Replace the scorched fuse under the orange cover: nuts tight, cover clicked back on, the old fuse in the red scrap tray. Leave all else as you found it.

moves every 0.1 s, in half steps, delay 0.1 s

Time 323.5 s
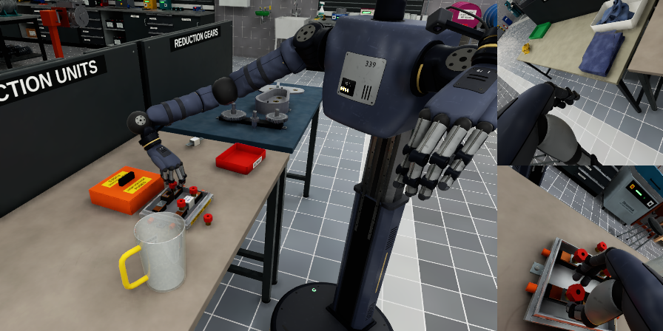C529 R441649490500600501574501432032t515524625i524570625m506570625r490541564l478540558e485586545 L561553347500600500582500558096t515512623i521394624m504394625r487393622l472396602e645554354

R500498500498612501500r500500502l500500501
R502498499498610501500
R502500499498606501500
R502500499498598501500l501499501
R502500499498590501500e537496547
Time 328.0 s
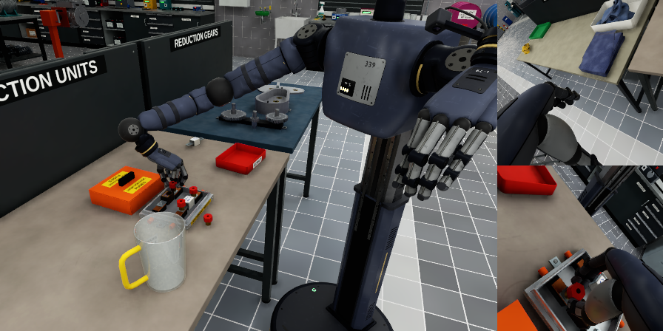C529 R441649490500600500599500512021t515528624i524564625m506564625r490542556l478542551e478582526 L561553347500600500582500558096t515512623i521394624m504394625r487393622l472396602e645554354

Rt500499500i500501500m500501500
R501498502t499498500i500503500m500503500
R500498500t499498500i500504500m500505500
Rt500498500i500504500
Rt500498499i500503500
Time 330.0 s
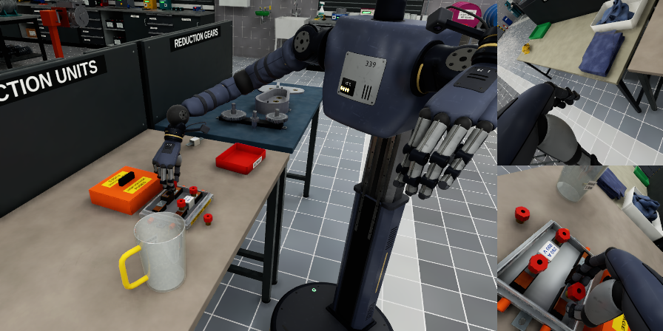C529 R441649490500600501460501408032t515523625i524570626m506570625r490540566l479539560e500586571 L562553348500600500582500558096t515512623i521394624m504394625r487393622l472396602e645554354

R502500499498590501500e568582481
R498500501500596500500
R498500501500604500500
R500500500501610502500
R499502498501614502500
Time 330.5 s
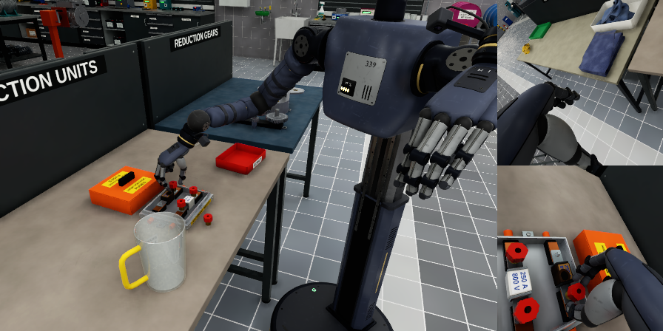C529 R441649490500600499403500475032t515523625i524570626m506570625r490540566l479539560e516608559 L562553348500600500582500558096t515512623i521394624m504394625r487393622l472396602e645554354

R499500498502614499500
R500500497502612499500
R500500497502612499500
R502502499502612499500
R503500497503606497500t500506500i499494500m500495500e475494382
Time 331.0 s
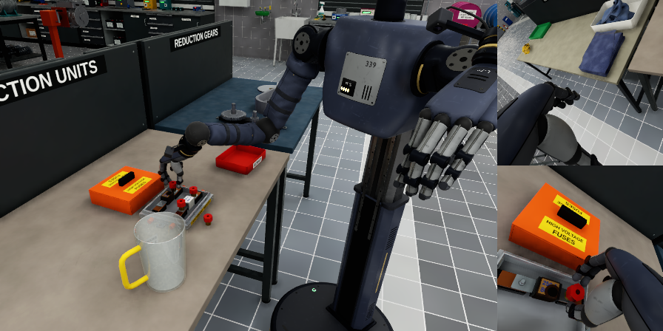C529 R441649491499600499429500570032t515523625i524570626m506570625r490540566l479539560e518618526 L562553347500600500582500558096t515512623i521394624m504394625r487393622l472396602e645554354

R503500495503584497500
R502500496502552499500t500506500i500494500m500495500
R502500499502502499500t501501500i500499500m500495500
R500500500502456499500t501505499i500497499m500498499
R500500500500418500500t502511497i499493498m500495498r500501498l500501498
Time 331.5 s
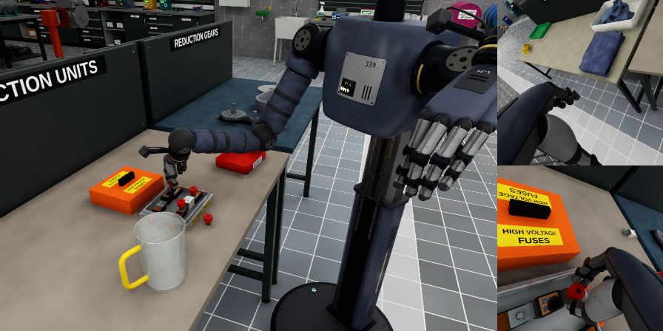C529 R441649490500600501450499586023t515527625i524565626m506565626r490540566l479539559e516617517 L561553347500600500582500558096t515512623i521394624m504394625r487393622l472396602e645554354

R500500500500398500500t501516495i499492497m500494497r500500497l501500497e521504614
R502498499500390500500t501514496i499493498m500495498r500500497l501500497
R500498500500388500500t501515496i499492498m500494498r500500497l501500497
R500498500499388498500t501516495m500493497r500500497e493460627
R502498499499388498500t502517495i498491498r500500497l500500498
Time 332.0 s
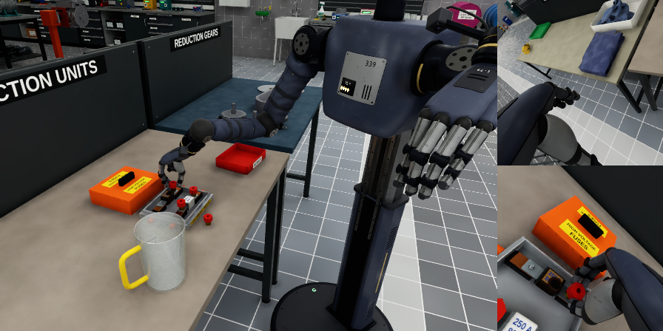C529 R441649490500600501400500505020t514529624i524564625m506565625r490540562l479539555e519614549 L561553347500600500582500558096t515512623i521394624m504394625r487393622l472396602e645553354

R502498499499388498500i498491497r500500497l500500498
R502498499499392498500m499492497l500500498
R502498499499400498500r500501497l500501498
R502498499499408498500
R502496499497412500500
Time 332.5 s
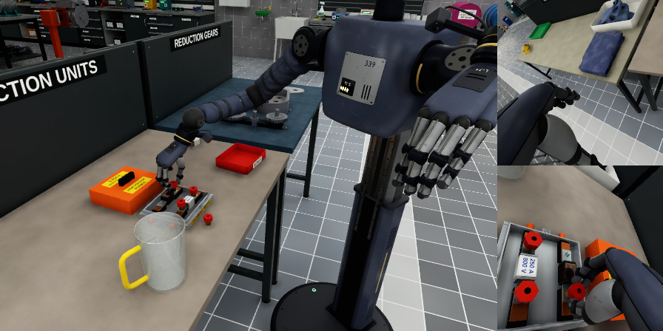C529 R441649490500600502439501421020t514529624i524564625m506565625r490541558l479540552e507594569 L561553348500600500582500558096t515512623i521394624m504394625r487393622l472396602e645553354

R500496500497414500500r499501499l500501499
R500496500499412498500e455478475
R502496499499404498500
R502496499499396498500r500501499l500501499
R502494499500392500500
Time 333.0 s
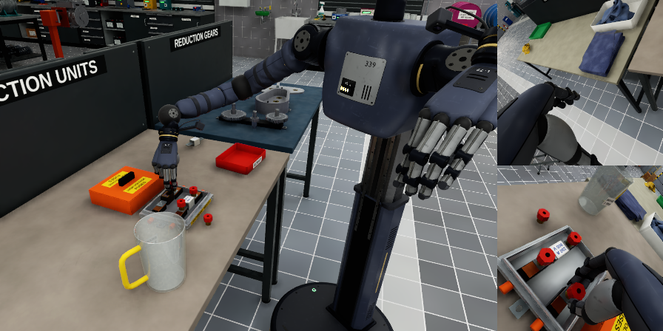C529 R441649490500600501519501402020t514529624i524564625m506564625r490542557l478541551e494589560 L561553347500600500582500558096t515512623i521394624m504394625r487393622l472396602e645554354

R502494499500390500500
R503494497500388500500
R503494497500388500500
R502494499500388500500
R503498500501390502500
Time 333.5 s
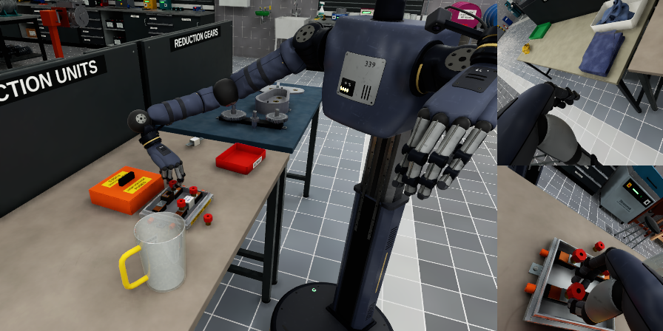C529 R441648490500600499594500465020t515529624i524564625m506564625r490542556l478542551e481585535 L561553347500600500582500558096t515512623i521394624m504394625r487393622l472396602e645554354

R501498502503410500500
R500500503503436500500
R500502503503464500500
Rt500512496i499493498m501496498r500501500
hold
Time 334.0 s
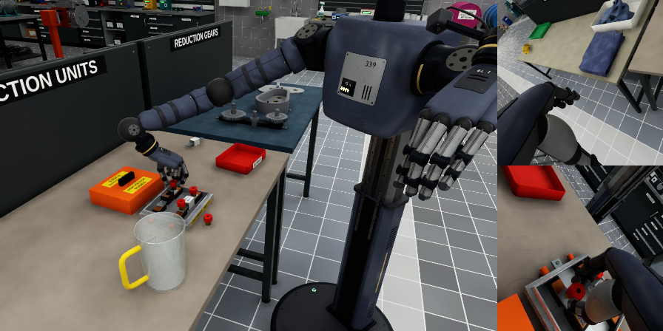C529 R441648490500600500599500516020t515529624i524564625m506564625r490542556l478542551e478582525 L561553347500600500582500558096t515512623i521394624m504394625r487393622l472396602e645554354

Rt500512497
R500498500500502500500
R500490500500506500500e496490511
R500478500498516501500e492484525
R504462499498540501500e496486545
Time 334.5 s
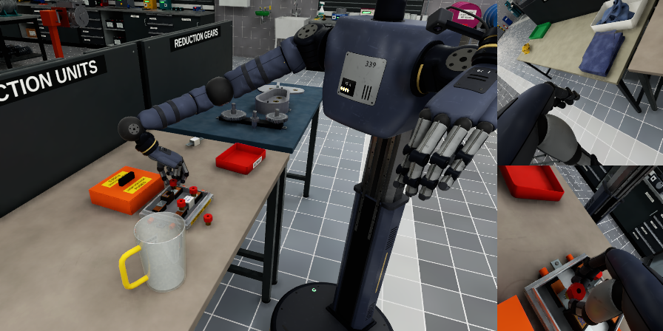C529 R441645490500600500599500510021t513529624i524564625m507565625r490543556l478542551e478580528 L561553347500600500582500558096t515512623i521394624m504394625r487393622l472396602e645554354

R513454497500564500500e509496566
R536466490500582500500t502513496m500494498e525512591
R560484481499592498500t503515496i498492498e541520610
R576494475499596498500t503516495m499493497e558526614
R580498471497596500500t503517495i498491497m499492497
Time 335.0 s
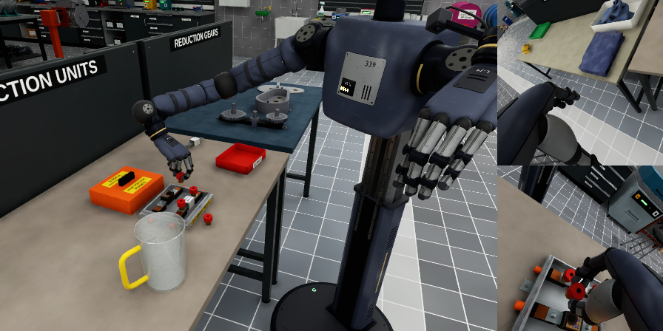C529 R452639486500600501580501440020t514529624i524564625m507565625r490543556l478542551e485583551 L561553347500600500582500558096t515512623i521394624m504394625r487393622l472396602e645554354

R580500471498596501500
R579500472498596501500t502516495
R574502473497590500500
R572502473497586500500e554506554
R561510476497584500500e563536533
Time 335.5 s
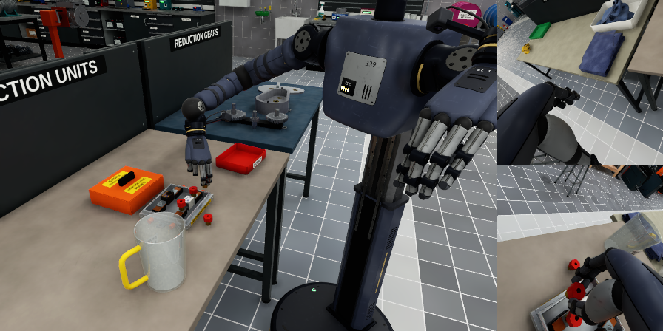C529 R472639479499600501509502400020t515529624i524564625m506564625r490543556l478542551e500582574 L562553347500600500582500558096t515512623i521394624m504394625r487393622l472396602e645553354

R551524480497586500500e570558514
R534540487497588500500e581578494
R515556493498588501500e597598472
R504564499500580500500
R502560499500570500500
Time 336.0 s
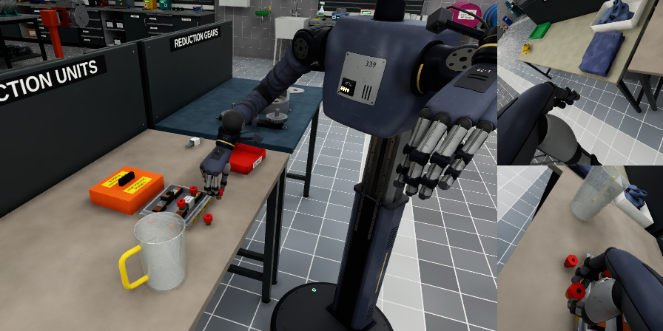C529 R480650476500600499437499423020t515529624i524564625m506564625r490543556l478542551e522603571 L562553347500600500582500558096t515512623i521394624m504394625r487393622l472396602e645554354

R500548500503546500500
R500534500503520500500t501515496i499491498m500494498
R498520501t500507498i499496499m500497499
R498510501t500499500i500501500m500501500
Rt500498500i500502500m500502500
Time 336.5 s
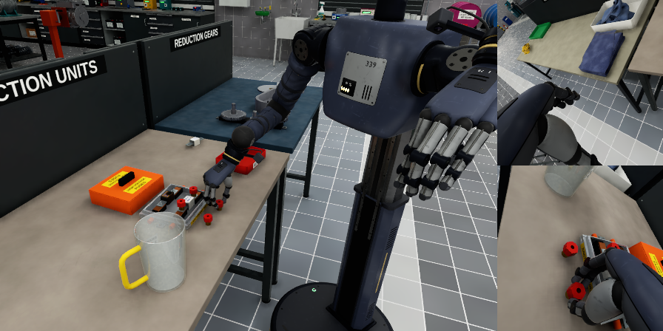C529 R480658476500600500422500438022t514528624i524565625m506565625r490543556l478542551e531610565 L561553347500600500582500558096t515512623i521394624m504394625r487393622l472396602e645554354

Rt500497500i500503500m500503500
Rt500497500i500504500m500504500
Rt501496500i500504500m500505500r500499502l500499501
Ri500503500m500503500r500499504l501498505
R500500500i500502500r500499504l500499504
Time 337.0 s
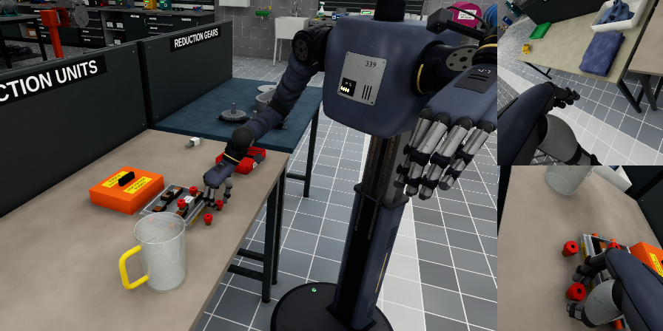C529 R480658476500600500422500438032t515524624i524570625m506571625r490542558l478541552e531610565 L562553347500600500582500558096t515512623i521394624m504394625r487393622l472396602e645554354

R500490500r500498506l501498504
R500478500r500499505l500499505
R500456500500512500500r500499505
R497438500500526500500t500498500i500502500m500502500r500500502
R471438503500542500500r500500502l501500501
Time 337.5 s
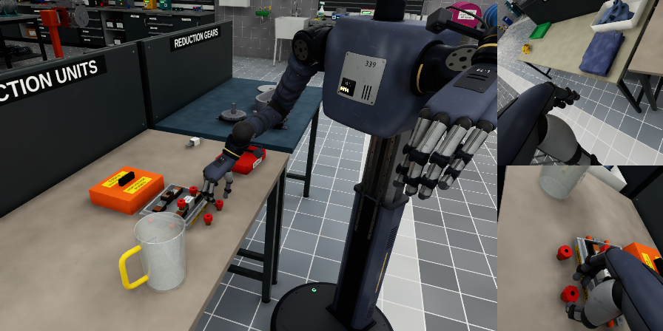C529 R480649476500600500417500445034t515523624i524571625m506571625r490540565l478539559e531611563 L561553347500600500582500558096t515512623i521394624m504394625r487393622l472396602e645554354

R436452508500554500500r500500501
R407472508500556500500
R394490511500552500500
R390500513500552500500
R391500514500552500500
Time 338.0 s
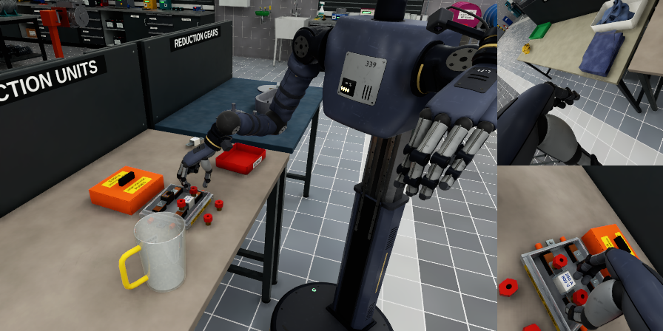C529 R456643479500600499400500491037t515521624i524573625m506573625r490540566l479539559e525617545 L561553347500600500582500558096t515512623i521394624m504394625r487393622l472396602e645554354

R401506511501550502500e450498432
R413516509501548502500
R441532505501542502500
R474548504501532502500t500502500i500498500m500499500
R497548503501520502500t500505500i500495500m500496500
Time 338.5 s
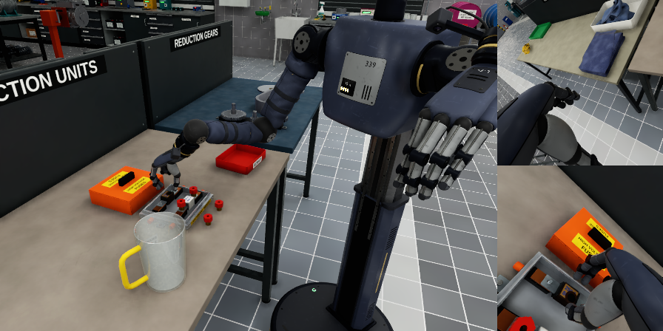C529 R438649481500600500405500531036t515521624i524573625m506573625r490540566l479539559e517617530 L561553347500600500582500558096t515512623i521394624m504394625r487393622l472396602e645554354

R501536502i500495500
R501522502t500504500i500495500m500496500
Rt500504500i500495500m500496500
Ri500499500m500496500
Rt500499500i500498500m501500500
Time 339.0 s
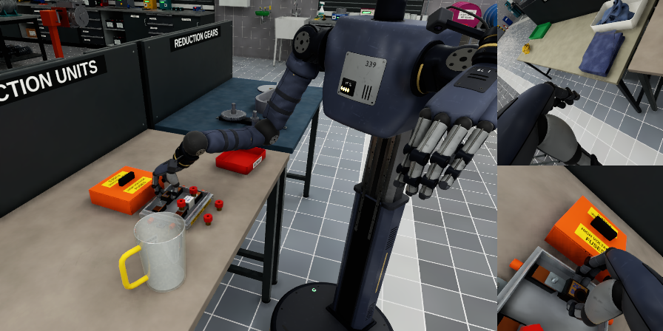C529 R438654481500600500406499534026t515526624i524567626m506567625r490540566l479539559e518618529 L561553347500600500582500558096t515512623i521394624m504394625r487393622l472396602e645554354

Rt501508498i499495499m500497499r500500499l500500499
Rt502516495i499491497m500494497r500500497l500500497
Rt502521494i498489497m499491497
R500494500t502520494r500500497
R500482500t502520494i498489497m500491497r500500497l501501497
R499466498
